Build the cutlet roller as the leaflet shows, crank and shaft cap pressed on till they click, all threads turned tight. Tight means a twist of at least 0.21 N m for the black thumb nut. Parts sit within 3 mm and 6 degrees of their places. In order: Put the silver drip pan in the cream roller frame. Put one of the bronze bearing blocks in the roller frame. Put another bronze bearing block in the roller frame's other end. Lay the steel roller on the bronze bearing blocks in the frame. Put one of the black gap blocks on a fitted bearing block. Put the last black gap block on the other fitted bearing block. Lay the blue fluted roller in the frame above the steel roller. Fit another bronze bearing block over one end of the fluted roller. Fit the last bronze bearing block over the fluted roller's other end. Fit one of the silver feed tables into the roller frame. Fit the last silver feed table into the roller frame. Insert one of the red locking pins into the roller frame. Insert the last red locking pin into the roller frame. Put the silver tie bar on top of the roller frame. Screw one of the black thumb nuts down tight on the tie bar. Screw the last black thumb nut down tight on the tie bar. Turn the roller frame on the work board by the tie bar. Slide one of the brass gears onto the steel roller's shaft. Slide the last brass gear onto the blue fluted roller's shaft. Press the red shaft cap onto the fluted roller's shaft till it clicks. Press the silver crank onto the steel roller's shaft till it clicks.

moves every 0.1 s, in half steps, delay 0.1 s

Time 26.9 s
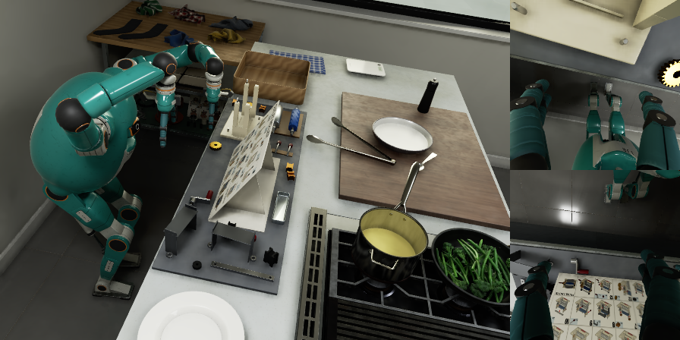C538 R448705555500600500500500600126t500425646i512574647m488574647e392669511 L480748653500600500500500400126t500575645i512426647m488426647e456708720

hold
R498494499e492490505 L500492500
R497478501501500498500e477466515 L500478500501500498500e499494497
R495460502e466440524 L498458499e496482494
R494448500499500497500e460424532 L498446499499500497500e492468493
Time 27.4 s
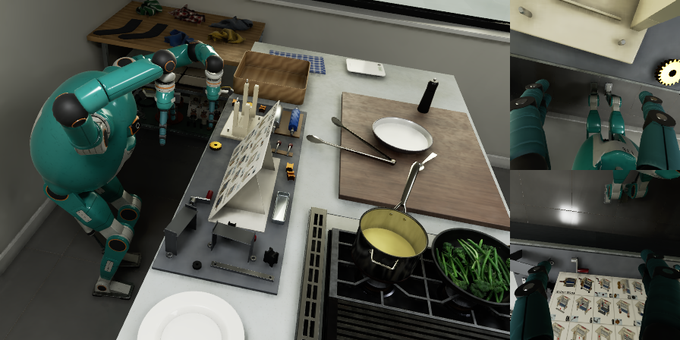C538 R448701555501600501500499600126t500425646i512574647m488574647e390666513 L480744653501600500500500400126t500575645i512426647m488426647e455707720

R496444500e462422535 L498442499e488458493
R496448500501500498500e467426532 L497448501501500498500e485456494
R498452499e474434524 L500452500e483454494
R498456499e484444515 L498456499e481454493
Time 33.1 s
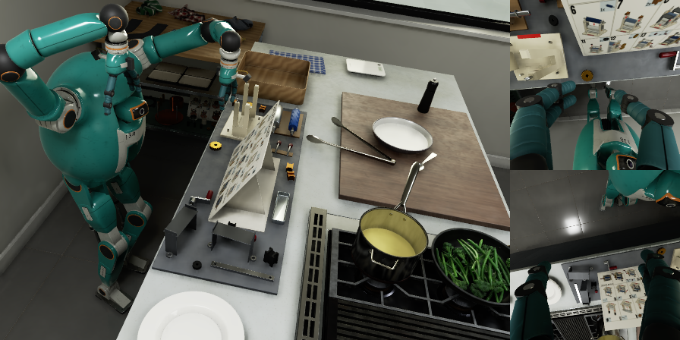C538 R420665531501600501535499594126t500425646i512574647m488574647e352635513 L495702602500600500466500406056t500537646i512464647m488464647e477664671

B517490436
B515492444
B513494454
B510495466
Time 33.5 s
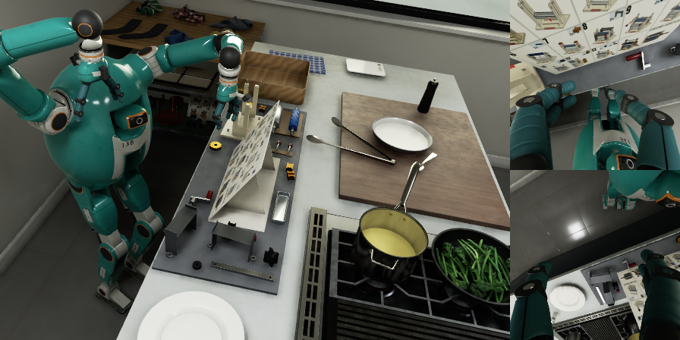C538 R407665517501600501552499585126t500425646i512574647m488574647e337635513 L495701572500600500448500415056t500537646i512464647m488464647e492664644

B506497479
B502499490
B502501491
B506501481
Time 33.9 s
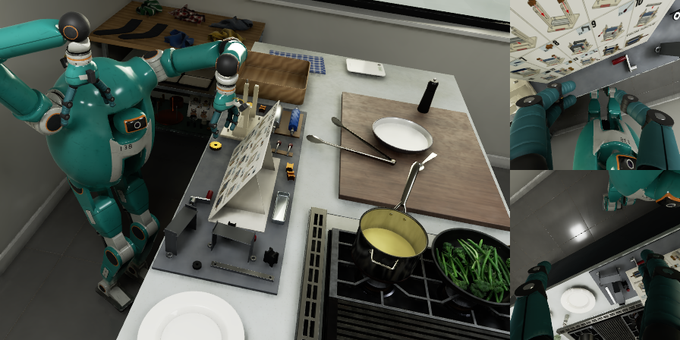C538 R402665512501600501558499581126t500425646i512574647m488574647e332635514 L494702561500600500442500419056t500537646i512464647m488464647e496664633

B511501467
B515502454
B518502443
B520502435
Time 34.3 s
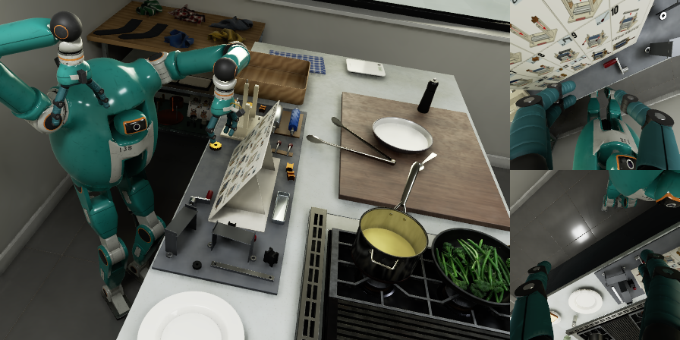C538 R397665509501600500566499575126t500425646i512574647m488574647e328635517 L493702550500600499435500424056t500537646i512464647m488464647e501664621

B522502429
B523503426
B524502425
B523502426
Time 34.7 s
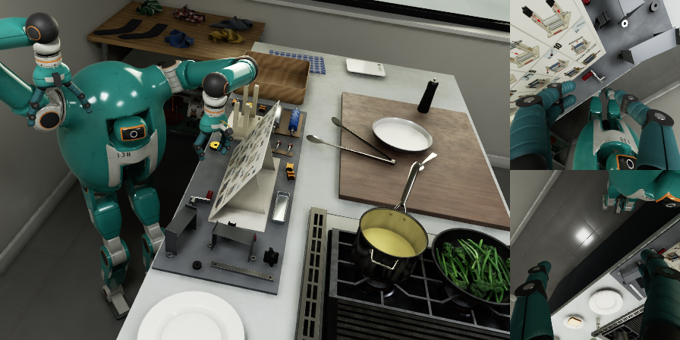C538 R385665504501600500580499560126t500425646i512574647m488574647e318635525 L487701523500600500421500439056t500537646i512464647m488464647e509664591

B522502430
B519502438
B517502447
B513502458
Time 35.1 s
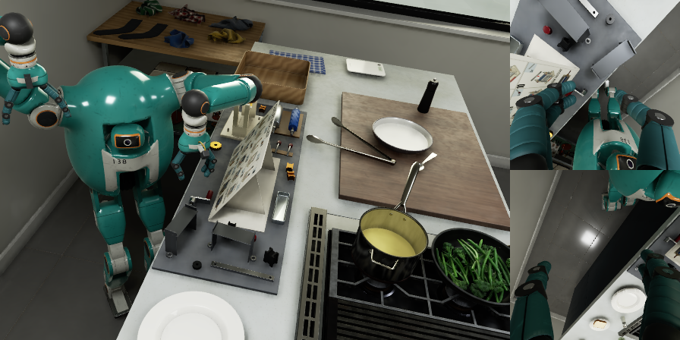C538 R371665500501600500591499542126t500425646i512574647m488574647e311635536 L475702498500600500410500457056t500537646i512464647m488464647e511664560

B509501470
B505501483
hold
hold
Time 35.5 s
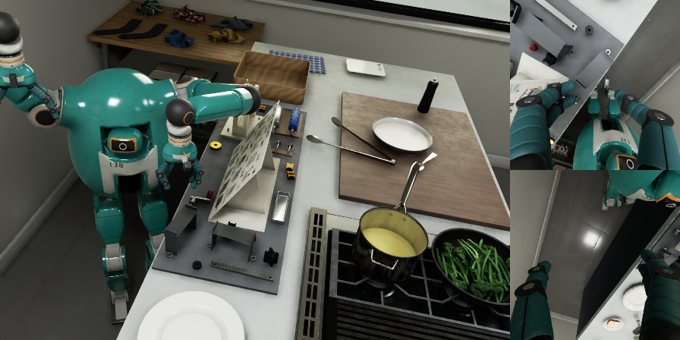C538 R365665500501600500594499533126t500425646i512574647m488574647e308635541 L468702487500600500406500466056t500537646i512464647m488464647e510664546

hold
hold
hold
hold
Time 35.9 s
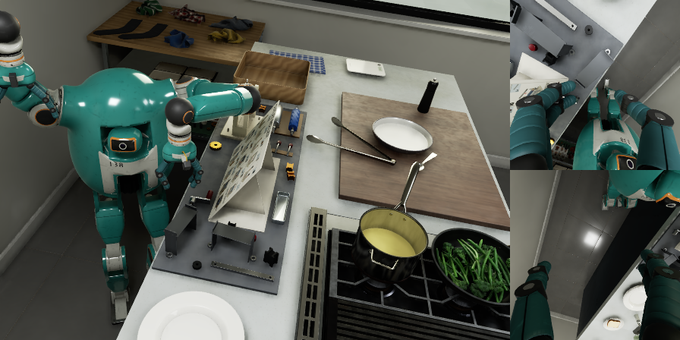C538 R365665500501600500594499533126t500425646i512574647m488574647e308635541 L468701488500600500406500466056t500537646i512464647m488464647e510664546

hold
L512496507500492500500
L527490514500484500500
L549484524501470503500
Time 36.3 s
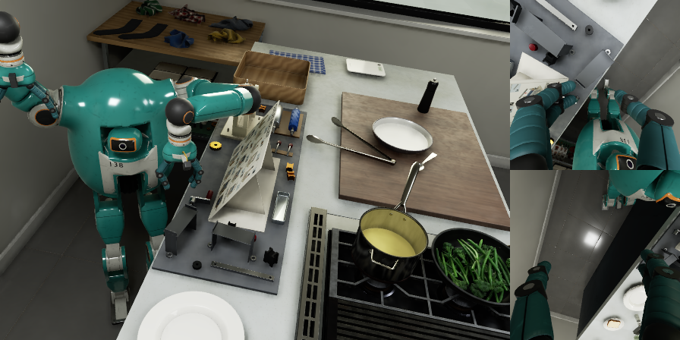C538 R365665500501600500594499533126t500425646i512574647m488574647e308635541 L469701488500600500407500464056t500537646i512464647m488464647e511664546

L567478533501458503500
L587472543501448503500e543482563
L597466549504440501500e542474577
L602464553503436503500e537476578
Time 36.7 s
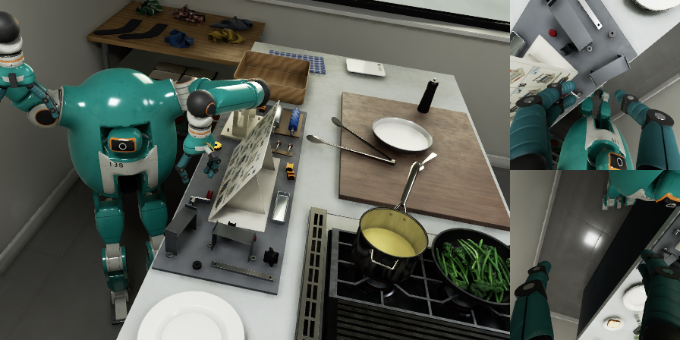C538 R365665500501600500594499533126t500425646i512574647m488574647e308635541 L483697495498600500421498439056t500537646i512464647m488464647e519662556

L603466551503436503500
L603466551504436501500
L603468551506436502500
L601466550504436501500e514484554
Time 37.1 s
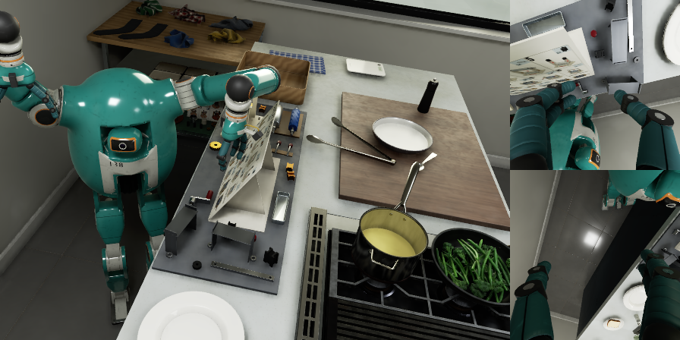C538 R365665500501600500594499533126t500425646i512574647m488574647e308635541 L505689506495600500459498409056t500537646i512464647m488464647e527659572

L601464550504438500500e508484552
L602464553506438500500e503482544
L600466552506436500500e498478533
L597472549506436500500e495480530
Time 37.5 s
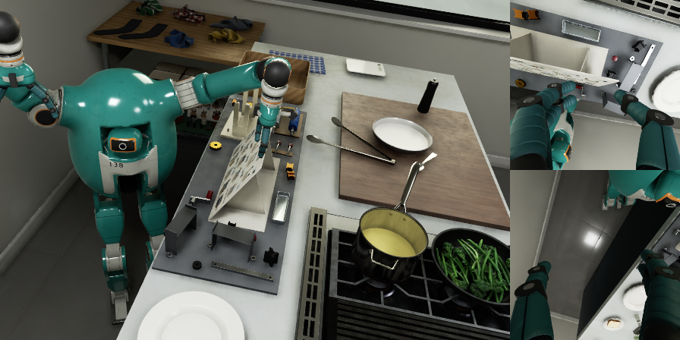C538 R365665500501600500594499533126t500425646i512574647m488574647e308635541 L527682517493600501505501400056t500537646i512464647m488464647e529656584

L590484544506436500500e493478525
L574512536506436500500e501492522
L552538526506438500500e511510523
L531574516508438501500e519524528
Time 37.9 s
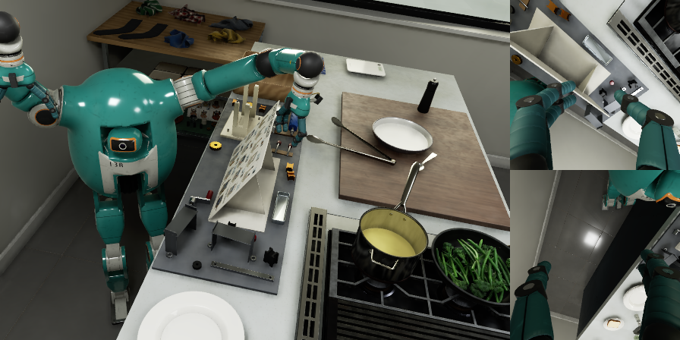C538 R365665500501600500594499533126t500425646i512574647m488574647e308635541 L546679527490599501552506415056t500537646i512464647m488464647e528652589

L514600507508438501500
L506612502508438501500
L502616501506438500500
L499618502506446500500
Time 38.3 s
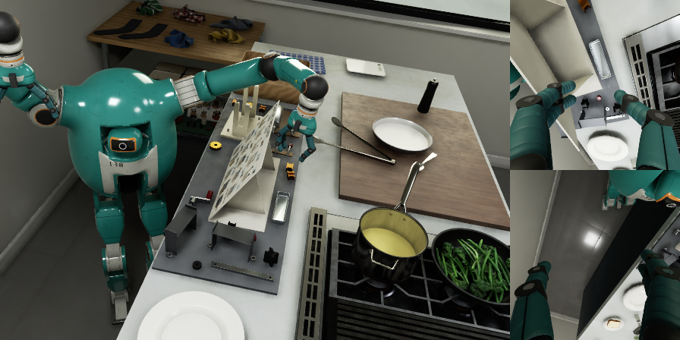C538 R365665500501600500594499533126t500425646i512574647m488574647e308635541 L551699529488599503584512448056t500537646i512464647m488464647e533659595

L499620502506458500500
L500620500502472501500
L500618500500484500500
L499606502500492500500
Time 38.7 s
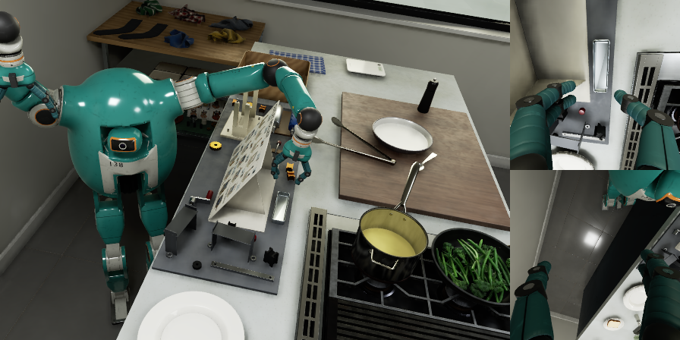C538 R365665500501600500594499533126t500425646i512574647m488574647e308635541 L551725529487599503597514478056t500537646i512464647m488464647e536666598

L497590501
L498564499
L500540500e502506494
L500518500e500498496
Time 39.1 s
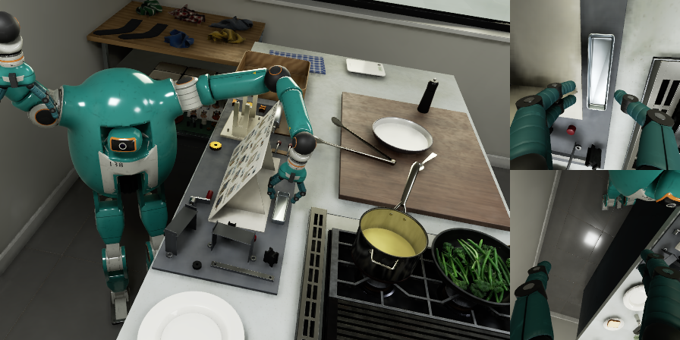C538 R365665500501600500594499533126t500425646i512574647m488574647e308635541 L550745529487599503597514482056t500537646i512464647m488464647e538670597

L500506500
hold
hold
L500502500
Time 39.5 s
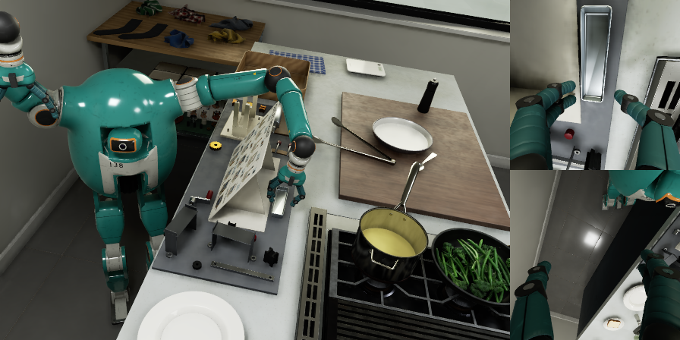C538 R365665500501600500594499533126t500425646i512574647m488574647e308635541 L550747529487599503597514481056t500537646i512464647m488464647e538670596

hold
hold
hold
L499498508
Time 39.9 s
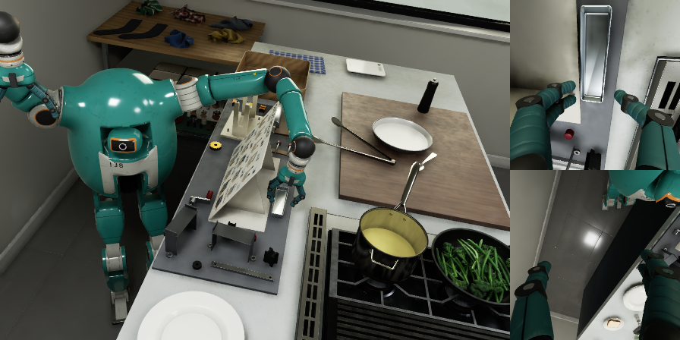C538 R365665500501600500594499533126t500425646i512574647m488574647e308635541 L550747529487599503597514482056t500537646i512464647m488464647e538670596

L497498514
L497498520
L496498522
L498498518
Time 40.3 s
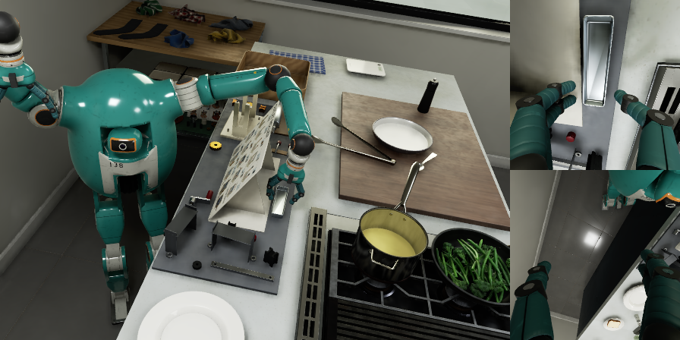C538 R365665500501600500594499533126t500425646i512574647m488574647e308635541 L550747532487599503597514482056t500537646i512464647m488464647e538670599

L499500515499502502500
L499500508
L500500504500500500500
L499500502
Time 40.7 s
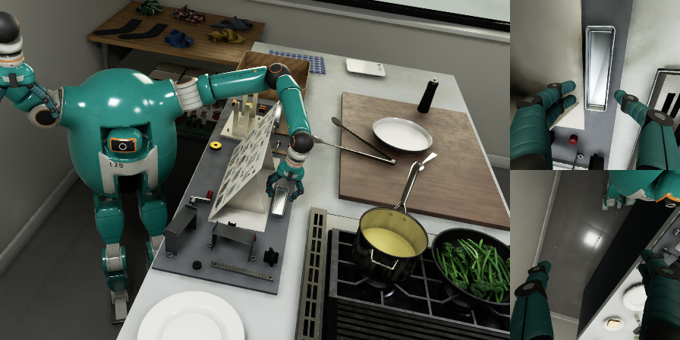C538 R365665500501600500594499533126t500425646i512574647m488574647e308635541 L550747535486599502597514481056t500537646i512464647m488464647e538671603

hold
hold
hold
L500504500
L498510499
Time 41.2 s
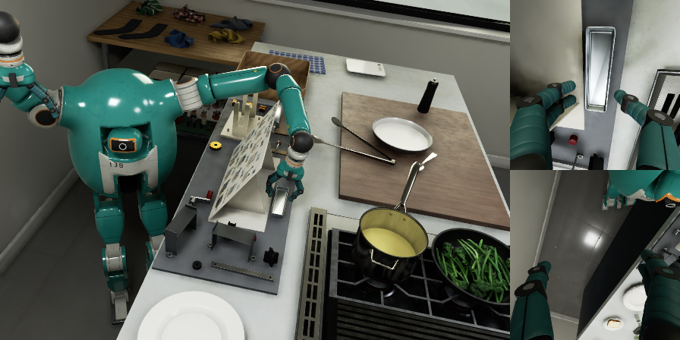C538 R365665500501600500594499533126t500425646i512574647m488574647e308635541 L549747535486599502597514481056t500537646i512464647m488464647e538671603

L496520500
L496526500
L496528499
L498528499
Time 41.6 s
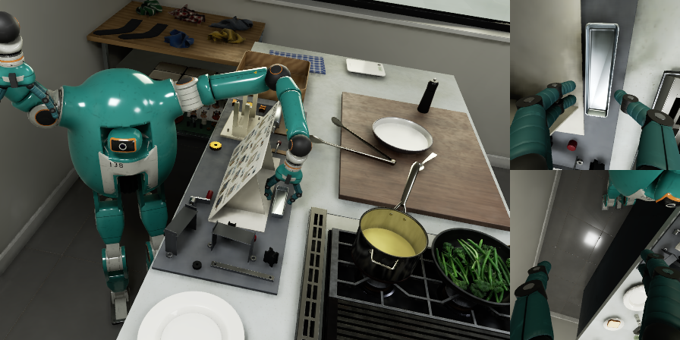C538 R365665500501600500594499533126t500425646i512574647m488574647e308635541 L549751535486599502597514481056t500537646i512464647m488464647e538671602

L498526499
L499524502
L500516500
L500510500
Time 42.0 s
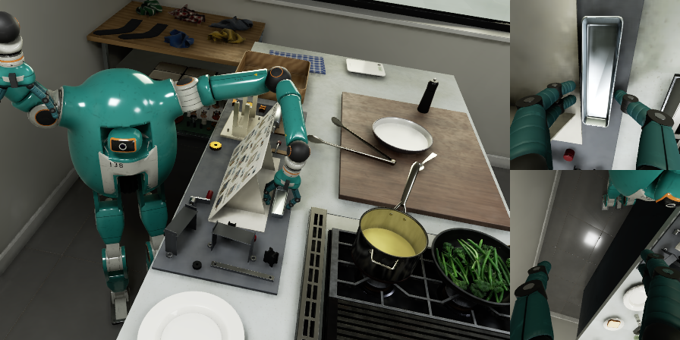C538 R365665500501600500594499533126t500425646i512574647m488574647e308635541 L549757535487599502597514481056t500537645i512464647m488464647e538673601

hold
L500508500499500502500
hold
L498508499
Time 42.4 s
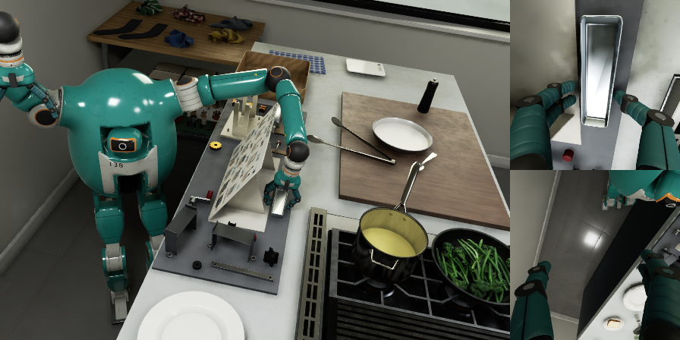C538 R365665500501600500594499533126t500425646i512574647m488574647e308635541 L549757535487599501597513481055t500536645i512464647m488464647e538673601

hold
Lt500502501
Lt500497501i500504500m500504500
Lt500496500i500505500m500505500
Lt500495500i500505500m500505500
Lt500495500i500505500m500505500
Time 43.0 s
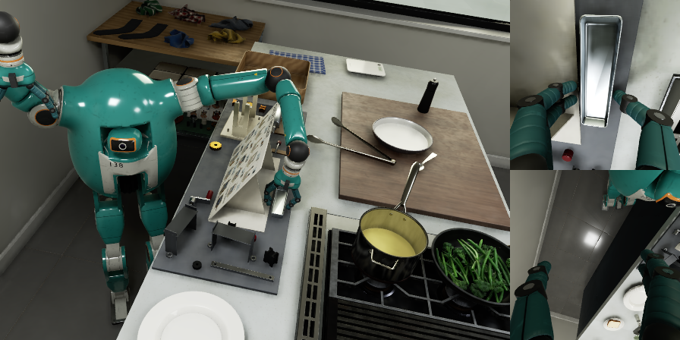C538 R365665500501600500594499533126t500425646i512574647m488574647e308635541 L549757535488599501598512482052t500535645i512467647m488467647e539673601

L496508500i500505500m500505500
Li500505500m500505500
Lt500495500i500505500m500505500
Li500505500m500505500
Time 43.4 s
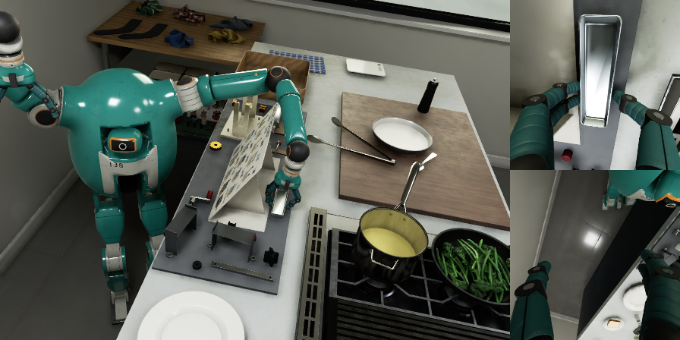C538 R365665500501600500594499533126t500425646i512574647m488574647e308635541 L549757535488599501598512482045t500534645i512472647m488472647e539673601

Li500505500m500505500
Lt500499500i500501500m500501500
Lt500493499i500504499m500504499
Lt500487497i500508497m500508497
L496506500t500482496i500511496m500511496
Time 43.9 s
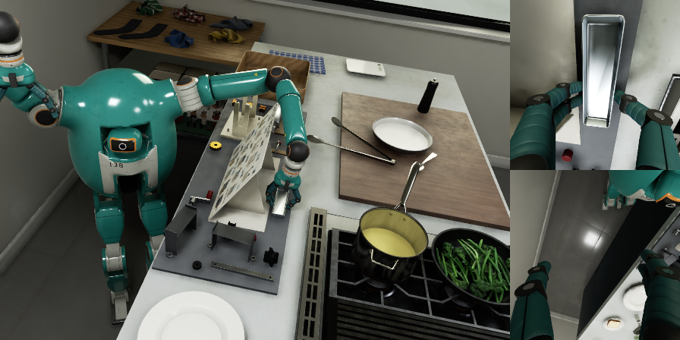C538 R365665500501600500594499533126t500425646i512574647m488574647e308635541 L549757535488599501598512481042t500535645i512476647m488476647e538673601

L496502500i500510497m500510497
L496492500
L497472501
L500448500i500510497
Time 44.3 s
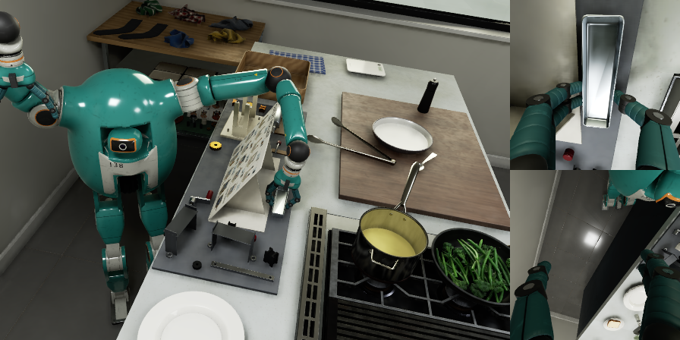C538 R365665500501600500594499533126t500425646i512574647m488574647e308635541 L549756535487599502597513481039t500533645i512476646m488477646e539673601

L500424500
L500404500e493480512
L501388498e490476509
L501378498e489476502
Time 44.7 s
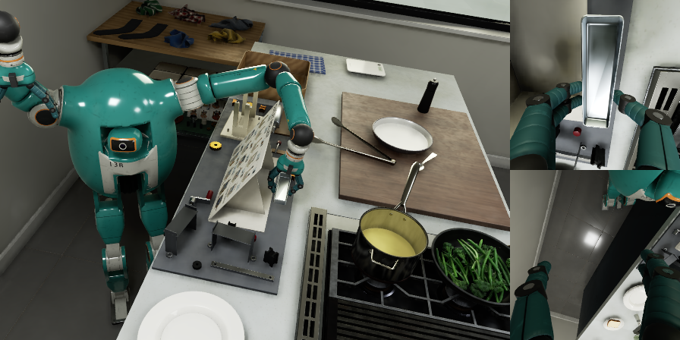C538 R365665500501600500594499533126t500425646i512574647m488574647e308635541 L549738535486599501597514481039t500533645i512476646m488477646e538670605

L499378497e491478495
L499376497e490474488
L499372497
L492376497
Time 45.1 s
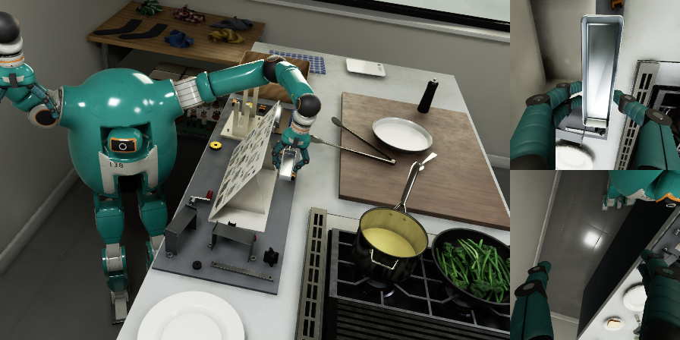C538 R365665500501600500594499533126t500425646i512574647m488574647e308635541 L548711535486599501597514481039t500532645i512476646m488477646e536665605

L476388495503506499500
L459400491503516499500
L433426486501528498500
L410450484501538498500
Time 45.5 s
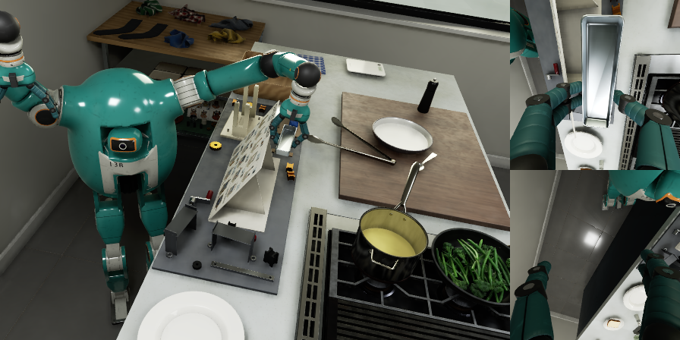C538 R365665500501600500594499533126t500425646i512574647m488574647e308635541 L542687534487599503595514473039t500532645i512476646m488477646e532658599

L392474481500548500500e485476482
L382492480502554501500e483474477
L376504478502556501500e481474470
L379510477502554501500
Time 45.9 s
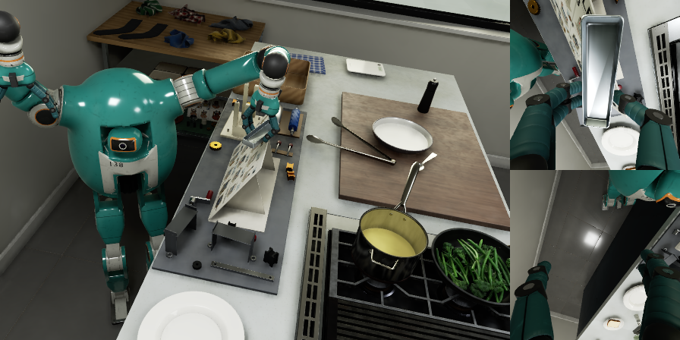C538 R365665500501600500594499533126t500425646i512574647m488574647e308635541 L518682530490599507579512441039t500532645i512476646m488477646e529652595

L392514481501548503500
L412520485501538503500
L438520490501524503500
L462516494501514503500
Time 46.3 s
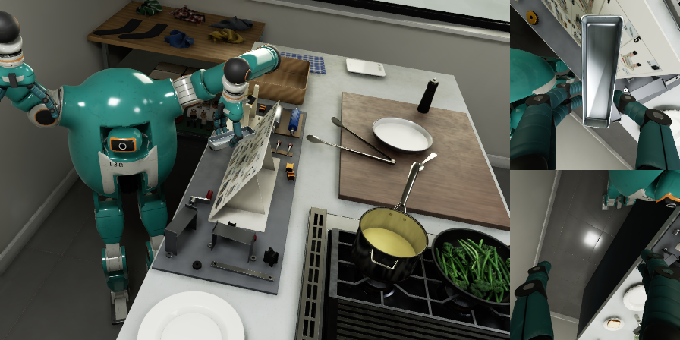C538 R365665500501600500594499533126t500425646i512574647m488574647e308635541 L496686526493599511556513418039t500532645i512476646m488477646e525649587

L482508496
hold
hold
hold
L500500500 B499501504
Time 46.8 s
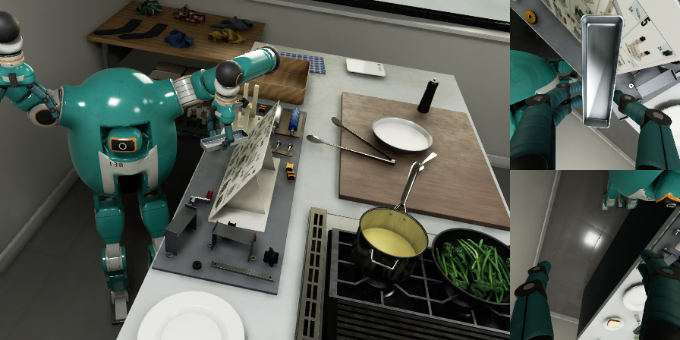C538 R365665500501600500594499533126t500425646i512574647m488574647e308635541 L493687526493599512553514416039t500532645i512476646m488477646e525648585

B495504516
B490508532
B485512547
B482515559
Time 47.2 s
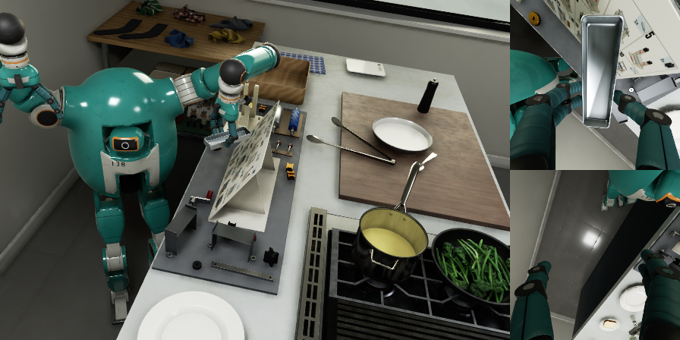C538 R370665500501600500593499538126t500425646i512574647m488574647e311635539 L496687532492599512557514419039t500532645i512476646m488477646e525648593

B479517566
B478517568
B479516566
B482514559
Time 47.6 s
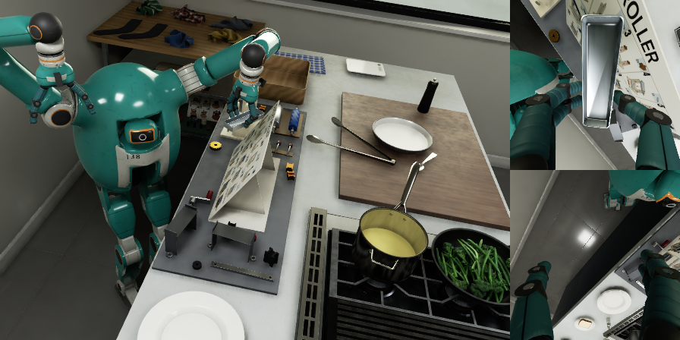C538 R391665507501600500584499554126t500425646i512574647m488574647e325635533 L509687562490599510571514431039t500532645i512476646m488477646e526648627

B486512548
B490508533
B495504516
B498503509
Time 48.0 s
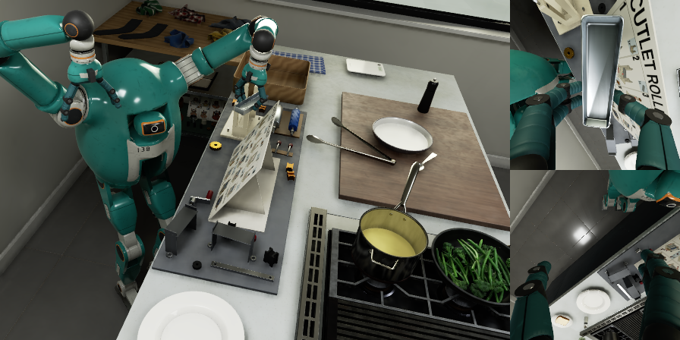C538 R405665514501600500575499566126t500425646i512574647m488574647e337635531 L514687586489599508580514442039t500532645i512476646m488477646e521648653

B497506518
B494512535
B491518550
B488522561
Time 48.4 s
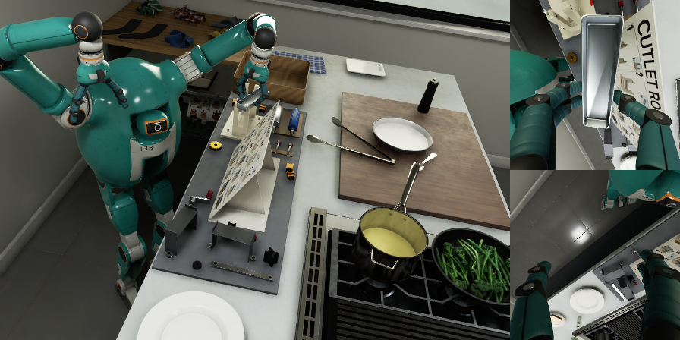C538 R411666516501600501571499571126t500425646i512574647m488574647e343635529 L516687594488599508584514447039t500532645i512476646m488477646e519648662

B487524568
B487524569
B487522565
B488520557
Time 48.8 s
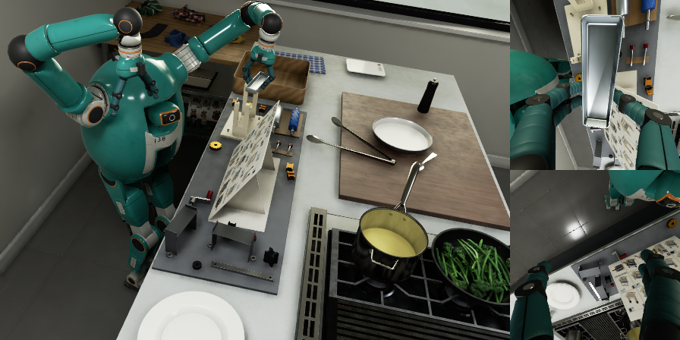C538 R433665530501600500556499583126t500425646i512574647m488574647e363635529 L521687628487599505592514465039t500532645i512476646m488477646e510648694

B491516546
B495511532
B498505515
hold
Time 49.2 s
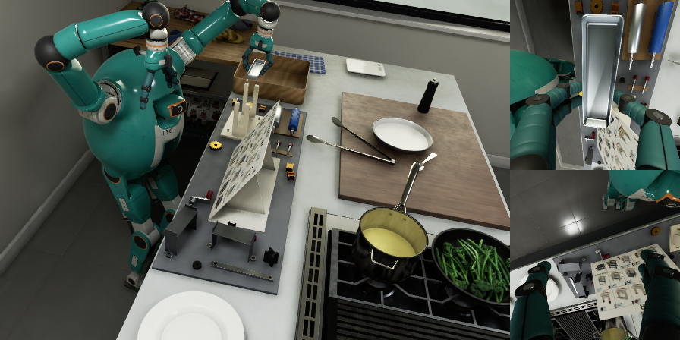C538 R447665544501600500543500590126t500425646i512574647m488574647e378635532 L519687652487599503597514478039t500532645i512476646m488477646e500648716

hold
hold
hold
hold
